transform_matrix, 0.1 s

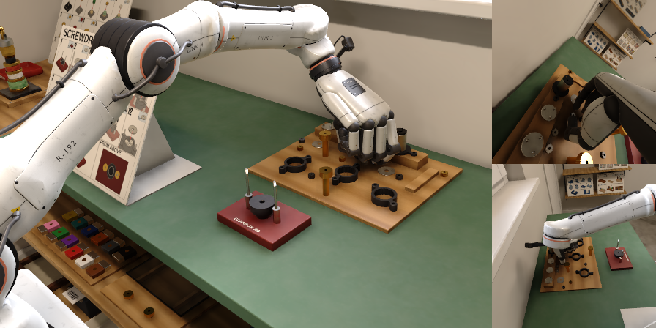R 796 -82 13, -1 -1 -100, -6 -100 1, 6, tips 24 47 155, 25 87 156, 9 62 105, -14 57 94, -31 55 85. Base. Camera -20 -633 566, 58 65 -49, 71 -70 -8
matrix: 0.998 -0.062 -0.005 0.796 -0.062 -0.998 -0.014 -0.082 -0.005 0.014 -1.000 0.013; gripper: 0.006; thumb: 0.024 0.047 0.155; index: 0.025 0.087 0.156; middle: 0.009 0.062 0.105; ring: -0.014 0.057 0.094; little: -0.031 0.055 0.085
base: 0.000 0.000 0.000

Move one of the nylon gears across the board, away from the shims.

matrix: 0.998 -0.061 -0.003 0.796 -0.061 -0.998 -0.013 -0.081 -0.003 0.013 -1.000 0.009; index: 0.025 0.087 0.157; little: -0.030 0.055 0.085
